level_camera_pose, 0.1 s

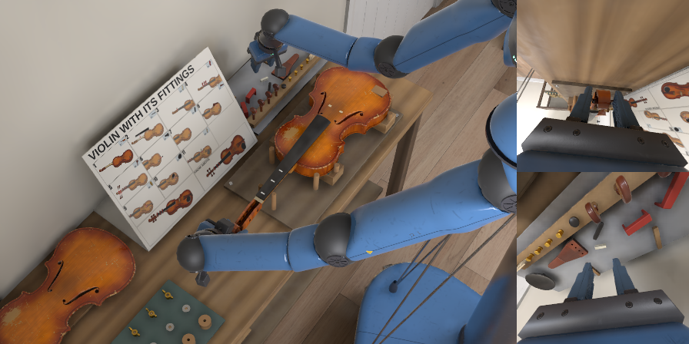R -16 1470 1384, -16 94 30, -87 1 -50, 36. L -85 1471 854, 31 70 64, -85 -10 52, 39. Base. Camera 2378, -2 82 57, 100 2 0
R496867596484594530413501450036 L479868464531570564415490552039 B500500500

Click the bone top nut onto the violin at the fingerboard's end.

R496868596 L479868464532570564415490552001
